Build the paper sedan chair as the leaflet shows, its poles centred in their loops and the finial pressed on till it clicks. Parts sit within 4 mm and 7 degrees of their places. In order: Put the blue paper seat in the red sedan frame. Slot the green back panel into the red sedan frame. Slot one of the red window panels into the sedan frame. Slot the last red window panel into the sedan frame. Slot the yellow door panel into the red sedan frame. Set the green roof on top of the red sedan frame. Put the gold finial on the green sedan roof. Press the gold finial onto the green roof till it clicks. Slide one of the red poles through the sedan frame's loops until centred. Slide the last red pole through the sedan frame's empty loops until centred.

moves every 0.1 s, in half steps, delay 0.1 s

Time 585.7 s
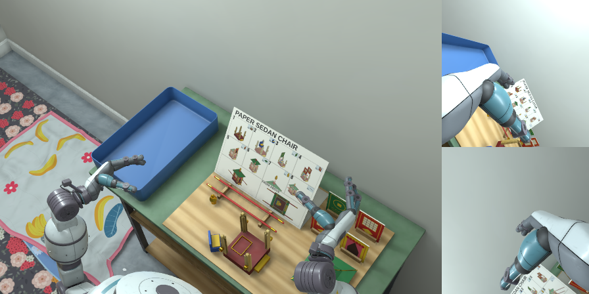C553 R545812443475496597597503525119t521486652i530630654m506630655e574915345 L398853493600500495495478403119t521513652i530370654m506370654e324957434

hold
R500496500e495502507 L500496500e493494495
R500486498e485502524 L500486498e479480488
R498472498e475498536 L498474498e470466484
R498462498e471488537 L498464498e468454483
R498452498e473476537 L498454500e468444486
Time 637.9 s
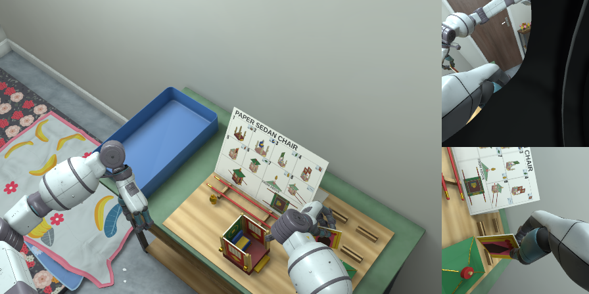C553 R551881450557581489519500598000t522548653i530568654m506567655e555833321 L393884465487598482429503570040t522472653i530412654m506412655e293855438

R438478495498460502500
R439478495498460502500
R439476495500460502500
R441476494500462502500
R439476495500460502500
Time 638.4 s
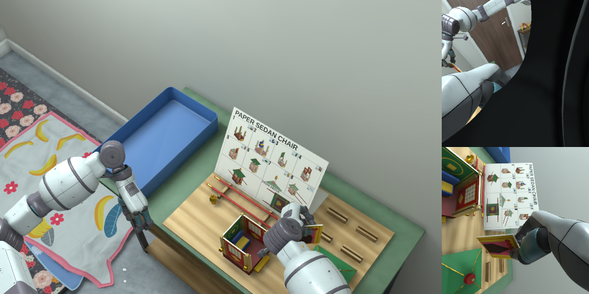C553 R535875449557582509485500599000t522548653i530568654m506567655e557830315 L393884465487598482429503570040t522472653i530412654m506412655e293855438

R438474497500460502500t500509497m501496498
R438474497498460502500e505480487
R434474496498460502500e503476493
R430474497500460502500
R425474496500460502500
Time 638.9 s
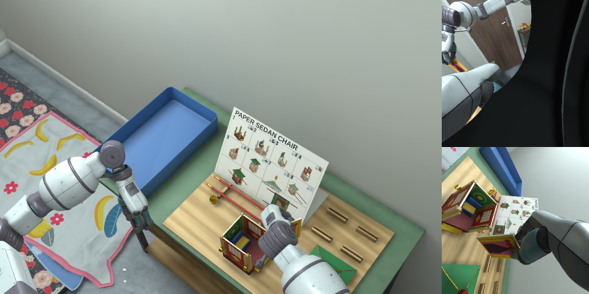C553 R519868449551582528452500588000t521548653i530568654m506567654e559826311 L393884465487598482429503570040t522472653i530412654m506412655e293855438

R421476497500462500500
R420480497500466500500
R432492498498474502500
R453504500498482502500
R475508499e498498509
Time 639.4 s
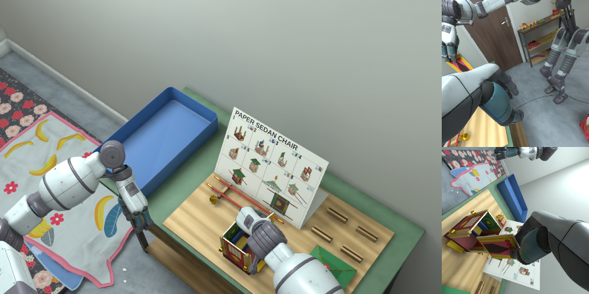C553 R499863448540582542428500569000t521548653i530568654m506567654e558824313 L393884465487598482429503570040t522472653i530412654m506412655e293855438

hold
hold
hold
R500500500500498500500
R501504496502490500500
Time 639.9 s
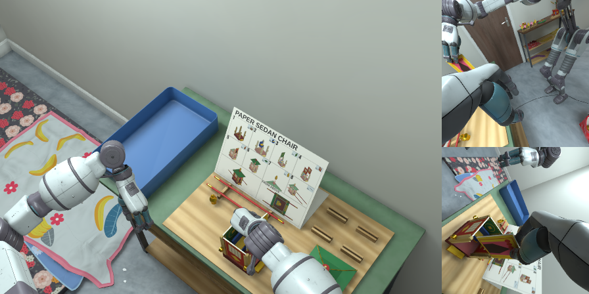C553 R496864448538582543425500566000t521548653i530568654m506567654e558823314 L393884465487598482429503570040t522472653i530412654m506412655e294855438

R502508491506482499500
R502512491506484499500
R501512496
R500512500
R498512502
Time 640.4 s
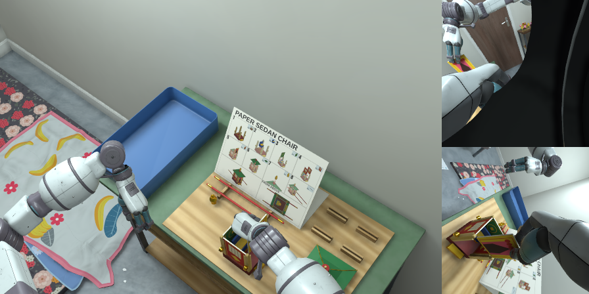C553 R496866447534580549419499559000t521548653i530568654m506567654e559825311 L393884465487598482429503570040t522472653i530412654m506412655e293855438

R498512502
R500512500
R502514498
R500512498
R500510500
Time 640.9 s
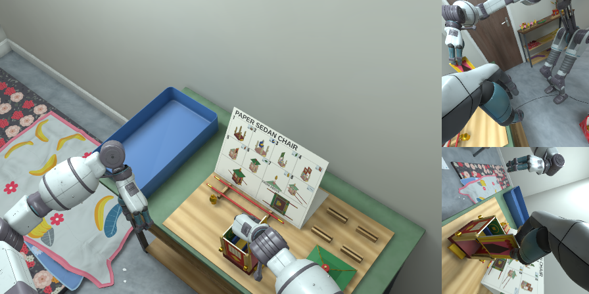C553 R496869447535580549419499559000t521548653i530568654m506567654e559827311 L393884465487598482429503570040t522472653i530412654m506412655e293855438

hold
R500502500
hold
hold
R500520500
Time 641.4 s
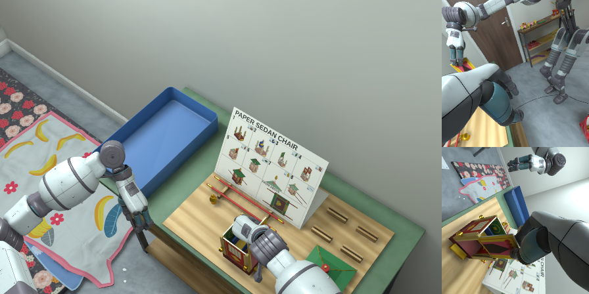C553 R496871447534580549419499559000t521548653i530568654m506567654e559828311 L393884465487598482429503570040t522472653i530412654m506412655e293855438

R500542500e498516500
R500562500e498526498
R500566500e498532498
R498572498t500508498m500495498e498538498
R500572498
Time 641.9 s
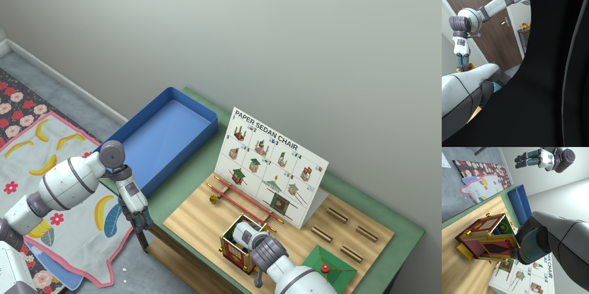C553 R496883447535580549419499559000t521548653i530568654m506567654e558833310 L393884465487598482429503570040t522472653i530412654m506412655e293855438

R500560500
R500554500t500507498i500496499m500497498
R500540500t500502499i500499499m500499499
R500528500t500499500i500501500m500501500
R500512500
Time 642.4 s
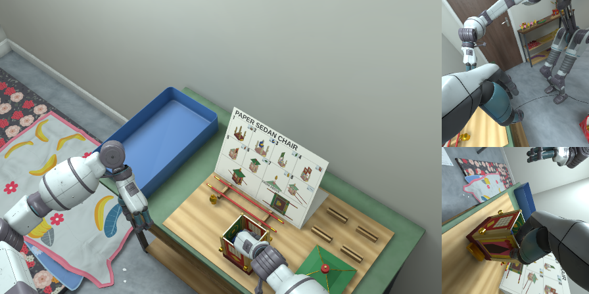C553 R496897447535580549419499559001t521547653i530569654m506567654e557841310 L393884465487598482429503570040t522472653i530412654m506412655e293855438

Rt500499500i500501500m500501500
Rt500499500i500501500m500501500
Rt500497500i500503500m500503500
Rt500494500i500506500m500507500
Rt500494500i500506500m500508500
hold
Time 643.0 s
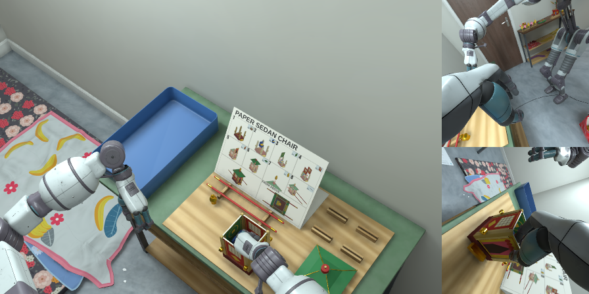C553 R496898447535580549419499559012t521541654i530574654m506573654e557842310 L393884465487598482429503570040t522472653i530412654m506412655e293855438

Ri500502500
hold
R497480497
R495456495
R494438493
R494438493e506462499
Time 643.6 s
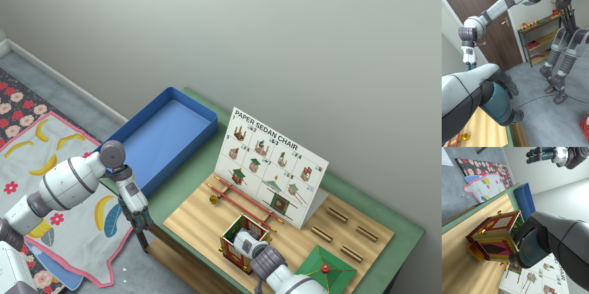C553 R496894447535580549419499559018t521539653i530577654m506577655e558840310 L393884465487598482429503570040t522472653i530412654m506412655e294855438

R497456495
hold
hold
hold
hold
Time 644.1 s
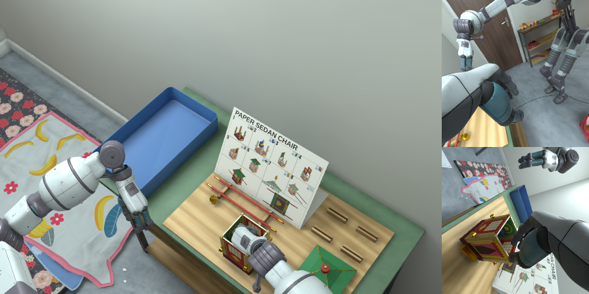C553 R495885446535580549419499559018t521539653i530577654m506577655e558835310 L393884465487598482429503570040t522472653i530412654m506412655e293855438

Rt500496501i500506502m500498498
Rt500482503i498521504m501486486
Rt500464502i495538502m502478465
R500500500t501458498i494542496m502482451
Rt501466495i494529494m502493461
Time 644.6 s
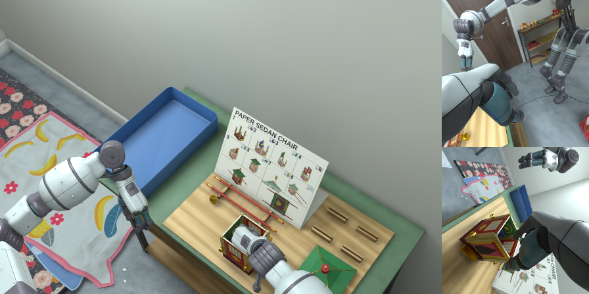C553 R495885446535580549419499559050t521512657i526609658m507557626e558835310 L393884465487598482429503570040t522472653i530412654m506412655e293855438

Rt500481496m501499480
Rm500499493
Rm500501495
Rm500501496
hold
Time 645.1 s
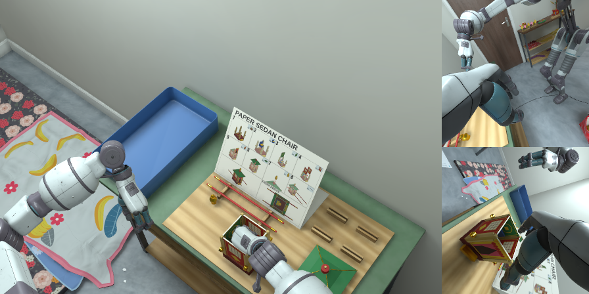C553 R495885446535580549419499559085t521486652i522629653m509554594e558835310 L393884465487598482429503570040t522472653i530412654m506412655e293855438

Rt500506502i499493502
R515488495500504500500t500509502i499489502
R536476488500508498500t500511501i500487501
R567482477502516498500t500511500i500489500
R588502471502522498500t500510500i500490500
R601520468503528495500t500509500i500490500e509512439
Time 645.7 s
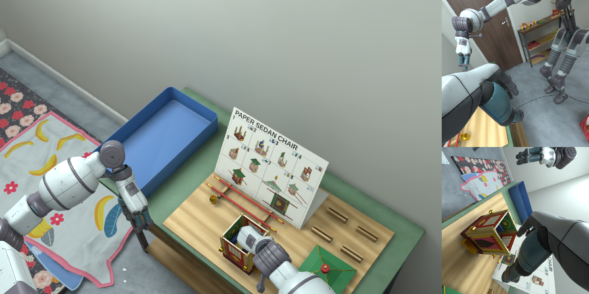C553 R502882443538580547423500563065t522499654i521614655m509554593e560834305 L393884465487598482429503570040t522472653i530412654m506412655e293855438

R602528469503532493500t500510500i500490500e506514445
R600536470505534493500t500510500i500490500e504522446
R598540470505536493500t500510500i500490500e502528452
R597542468503534493500t500509500i500494500
R594546471503532493500t500509500i501495500
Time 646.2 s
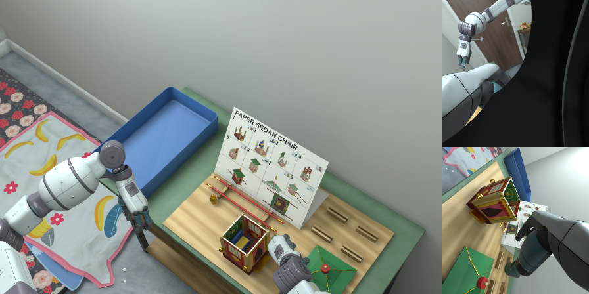C553 R526888436551577538440500580044t522513654i521599655m509554593e561838290 L393884465487598482429503570040t522472653i530412654m506412655e293855438

R577558477503528493500t500498500i500498500
R551570489503524495500t500501499i501493499m500500498
R528568498503518495500t500501500i500498500m499500500
R517556504502512498500t500505500i500499500m500500501e492530510
R507534505t500501500
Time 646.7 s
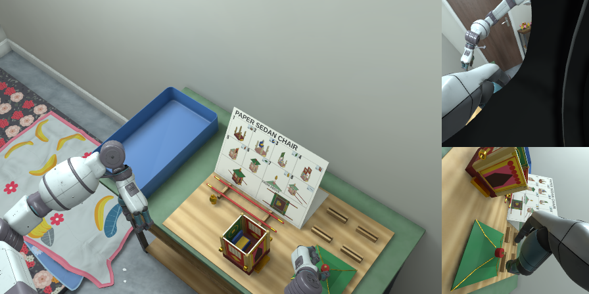C553 R546904430563574525463500593032t521520653i522590654m508554592e560848285 L393884465487598482429503570040t522472653i530412654m506412655e293855438

Rt500503500i500496500m500500499
R500504498500500498500t500501500i499500500m500501500
Ri500499500
Rt500502500i500502500m500500501
R500502502i500501500
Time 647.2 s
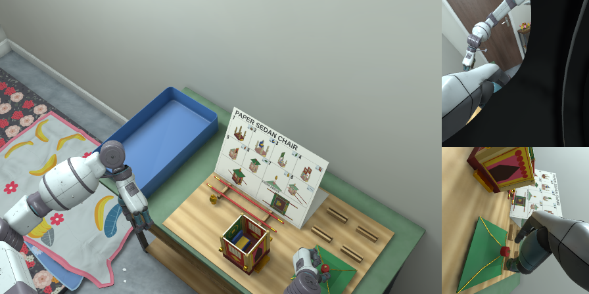C553 R547908430564573523465500594029t521523653i522590655m509555593e559850286 L393884465487598482429503570040t522472653i530412654m506412655e293855438

R505516505
R512532508t500501500i500499500
R514540507t500504500i500496500
R511534506t500505500
R507522503t500505500i501495500
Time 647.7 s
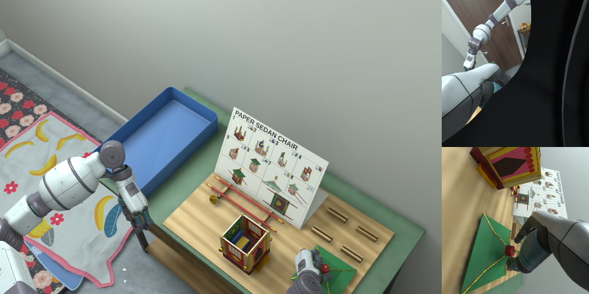C553 R550914432564573523466500594025t522527653i522589655m509554593e559852287 L393884465487598482429503570040t522472653i530412654m506412655e293855438

R502510502t500505500i501495500
Rt499504500i500496500
Rt500505500i500496500
Rt500505500i500496500
Rt500505500i500496500
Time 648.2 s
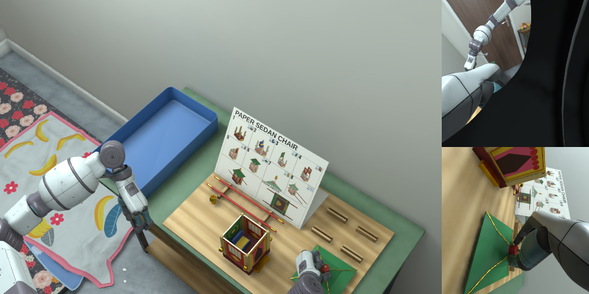C553 R550916432564573523465500594014t522534654i523583655m509554593e558854287 L393884465487598482429503570040t522472653i530412654m506412655e293855438

Rt500505500i501495500
Rt500502499i500498499
R500498500t501506498i501494498m500500498
R500478500t501511497i501490497m500499496
R498450500t501512497i502489497
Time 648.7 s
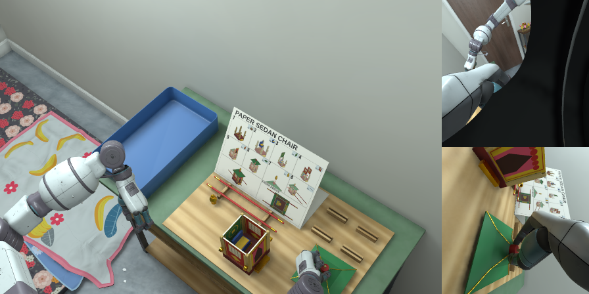C553 R550916432564573523465500594010t522536653i523580654m509554592e558854287 L393884465487598482429503570040t522472653i530412654m506412655e293855438

R491422504500502500500m500500496e510464506
R479408507m500500496e511456514
R463400516m500500496e508456527
R447406522m500500496e504464536
R432416527e499472551
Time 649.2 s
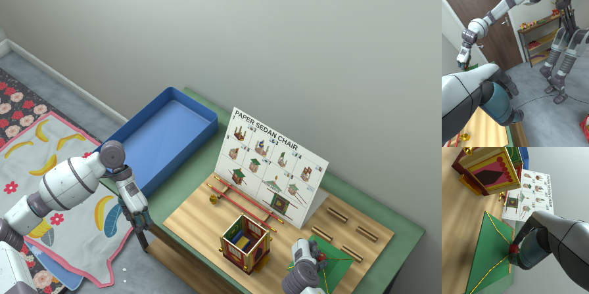C553 R545895434564573523466500594009t522537653i524580654m509554585e560846290 L393884465487598482429503570040t522472653i530412654m506412655e294855438

R422428529500502500500m500500496e495478562
R415436533e491482572
R411444534m500501497e486484577
R407454535e482486584
R404456537
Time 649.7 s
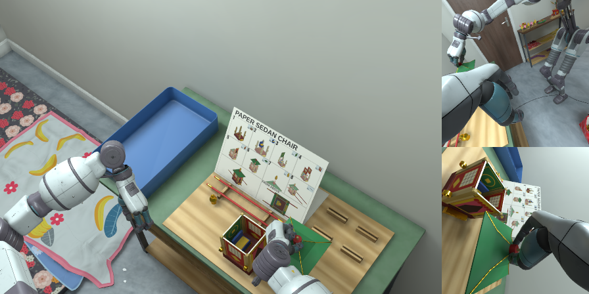C553 R524878441564573523467500594010t522537653i524580654m509555580e559840305 L393884465487598482429503570040t522472653i530412654m506412655e294855438

R404462537500502500500m500501499
R402462538
R399468536e463486594
R399476536e459486593
R409492534e457496583
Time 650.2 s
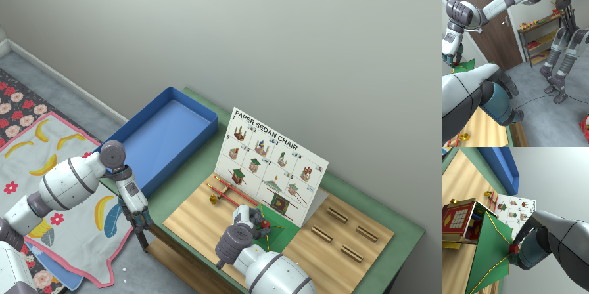C553 R499869451564573522468500595010t522537653i524580654m509556579e551837328 L393884465487598482429503570040t522472653i530412654m506412655e294855438

R421512530e458510571
R447532520e469518546
R472542510500500500500
R493530504
hold
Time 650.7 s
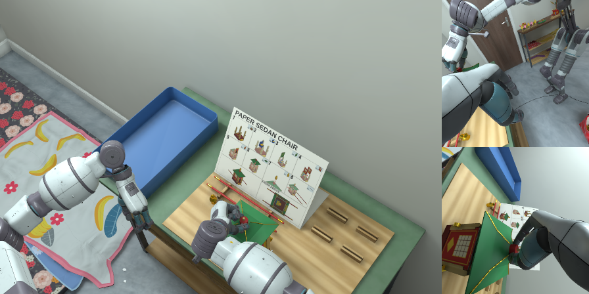C553 R484874457565573522468500595010t522537653i524580654m509556579e543840343 L393884465487598482429503570040t522472653i530412654m506412655e294855438

hold
R500500498
hold
hold
R500502500
R500506498502502500500
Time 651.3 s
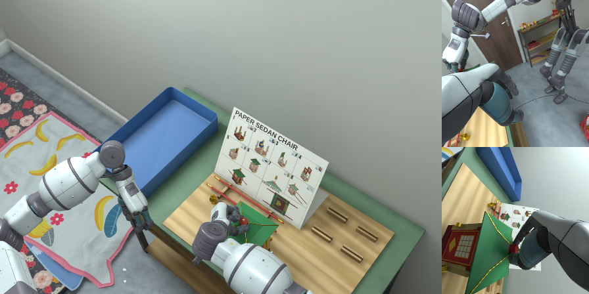C553 R484875456564573522468500595010t522537653i524580654m509556579e543841343 L393884465487598482429503570040t522472653i530412654m506412655e293855438

R499508494t502511497
R498510492504502499500
R499510494
R500512498
R500512500
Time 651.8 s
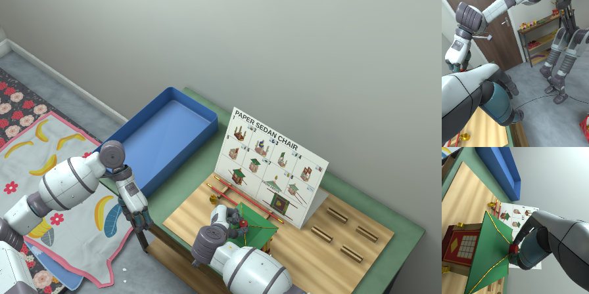C553 R484877455565573523469498595010t522537653i524580654m509556579e543843342 L393884465487598482429503570040t522472653i530412654m506412655e293855438

R500512500
R500512500
R500508500
R500508500
R500504500
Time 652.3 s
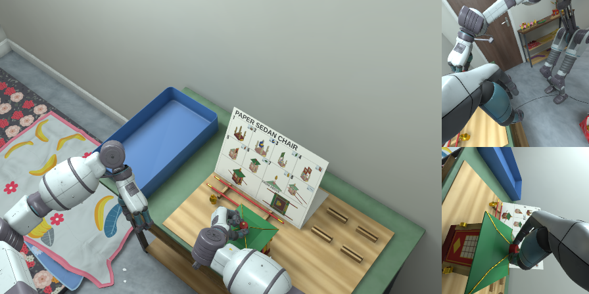C553 R484879455565573523469498595010t522537653i524580654m509556579e543845342 L393884465487598482429503570040t522472653i530412654m506412655e293855438

R500504500
R500500500
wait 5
Rt501505499i500495499
Rt500501500i500499500
Rt500499500i500501500
hold
Rt500499500i500501500
Rt500499500i500501500
Rt501496500i500503500
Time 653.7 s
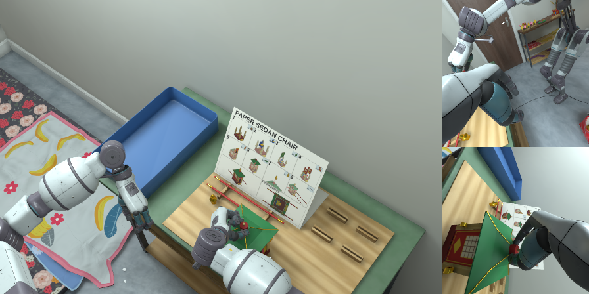C553 R484880455565572523469498595013t521535653i523582655m509556579e543845342 L393884465487598482429503570040t522472653i530412654m506412655e294855438

hold
Rt500497500m500499505
Rt499498500i499501500m500498509
R500486500m500498509
R500462500m500500507
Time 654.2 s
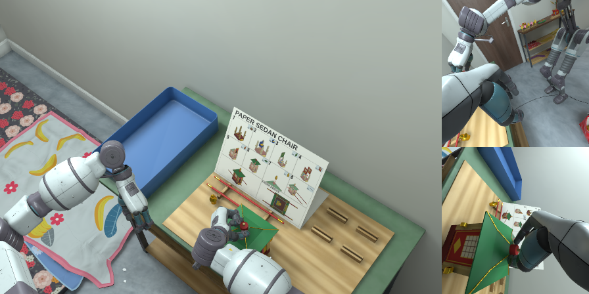C553 R484880455565573523469498595018t522531653i523585655m509554586e543845342 L393884465487598482429503570040t522472653i530412654m506412655e294855438

R486452511m500500503
R462462531m500500503
R439488550500498500500m500501503e455490565
R427518561e446504571
R428542563498498500500e441518568
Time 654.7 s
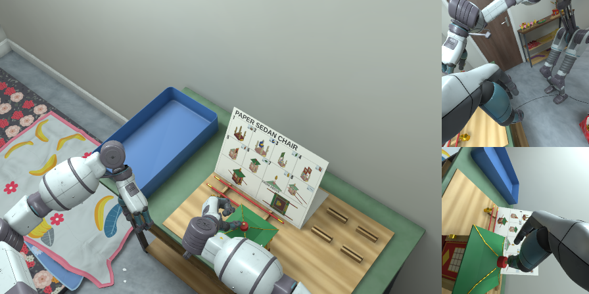C553 R476872462565573523468498595019t521531653i522585655m509554592e538841350 L393884465487598482429503570040t522472653i530412654m506412655e294855438

R432552564498496500500e438526563
R439550569e439524556
R444552572502494500500e438524553
R451554576e439526548
R459552583500494500500e438522544
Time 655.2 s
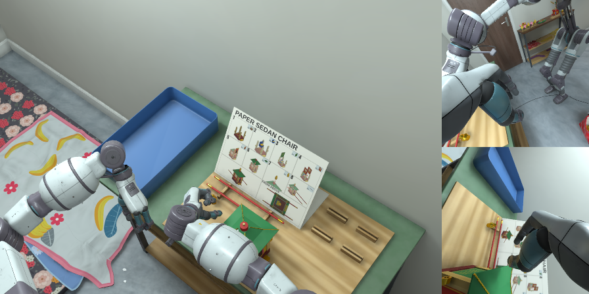C553 R460885480564573524466499594019t521531653i522585655m509555593e522846366 L393884465487598482429503570040t522472653i530412654m506412655e294855438

R465554585e438522542
R472550588500494500500e437518540
R476556587e436522536
R480558584e434522533
R484566567502496502500e444528525
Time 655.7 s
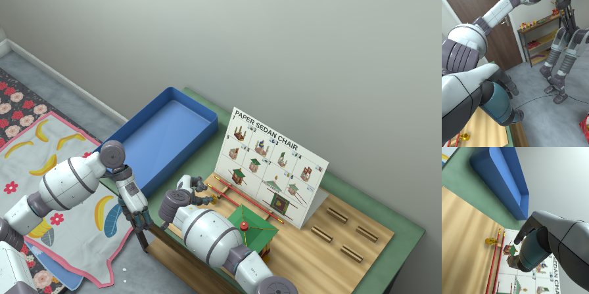C553 R452898502564573524464501593019t521531653i522585655m509555593e505851378 L393884465487598482429503570040t522472653i530412654m506412655e294855438

R495570542e465532508
R506568519502496502500e483532498
R514558507
R511538504
R504520501500498500500
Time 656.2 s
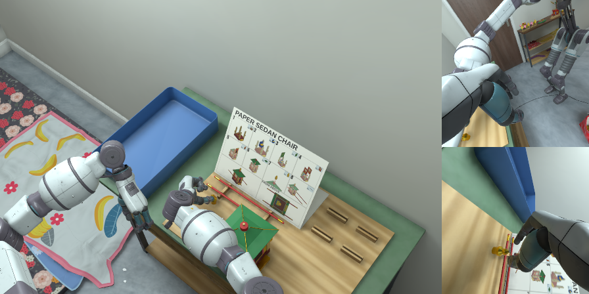C553 R451914510563573526462500592019t521531653i522585655m509555593e496858381 L393884465487598482429503570040t522472653i530412654m506412655e293855438

R502502502
hold
hold
R507516503
R511532506t500502500i500499500
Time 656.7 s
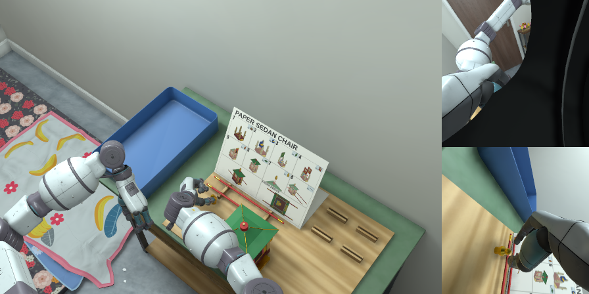C553 R452915510563573526461500592019t521531653i522585655m509555593e496859380 L393884465487598482429503570040t522472653i530412654m506412655e293855438

R513538505t500505500i500496500
R510530506502500500500
R507518503t500504500i501496500
Rt500504500i501496500
Rt500504500i501496500
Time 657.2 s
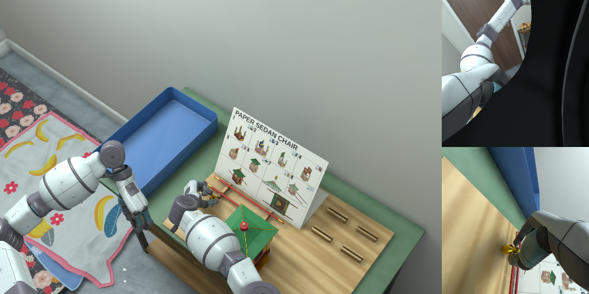C553 R454923511563573527461500592011t521536653i523581655m509555593e494863379 L393884465487598482429503570040t522472653i530412654m506412655e293855438

Rt500504500i500496500
Rt500504500i500496500
Rt500504500i500496500
Rt499500500i500499500
Rt500504499i500496499m500500499
